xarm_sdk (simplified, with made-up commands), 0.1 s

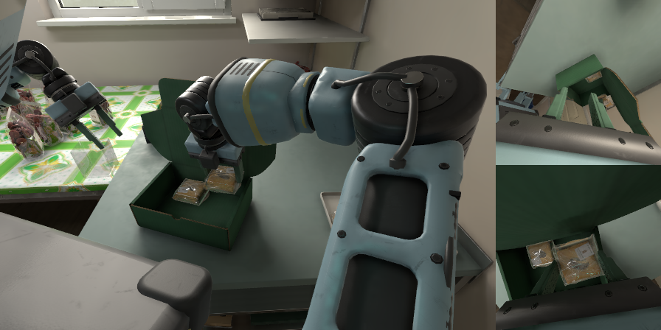R 533 -29 127, 26 -1 -96, 0 -100 1, 69. L 510 260 190, -1 -57 -82, 75 -54 37, 40. Base. Camera 115 -225 503, 76 24 -61, 30 -95 -1
right.set_servo_cartesian([532.8, -29.2, 127.3, 179.4, -15.3, -0.1])
right.set_gripper_position(535)
left.set_servo_cartesian([510.1, 260.3, 189.8, 155.7, 26.0, 43.2])
left.set_gripper_position(310)
base.move(0.0, 0.0, 0.0)

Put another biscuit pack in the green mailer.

right.set_servo_cartesian([540.8, -13.0, 124.5, 179.6, -15.6, 0.0])
right.set_gripper_position(526)
left.set_servo_cartesian([510.1, 260.1, 189.6, 155.7, 26.0, 43.2])
base.move(0.0, -0.1, 0.0)
